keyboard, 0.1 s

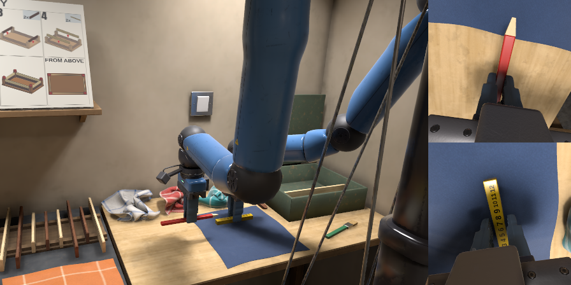R 95 528 1064, 0 100 0, -42 0 91, 24. L -41 467 921, 0 100 0, 41 0 -91, 12. Base. Camera 549, 1 26 97, 100 -5 0

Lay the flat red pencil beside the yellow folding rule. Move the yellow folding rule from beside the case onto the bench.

R> r8 z6 L> x12
